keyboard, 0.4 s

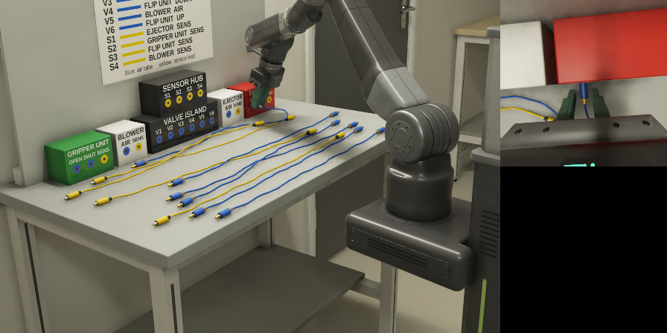R 6 540 2033, -29 93 24, 63 0 78, 26. Base. Camera 589, -1 35 94, 100 4 0

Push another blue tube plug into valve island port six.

> d17 r44 s52 q5 l1
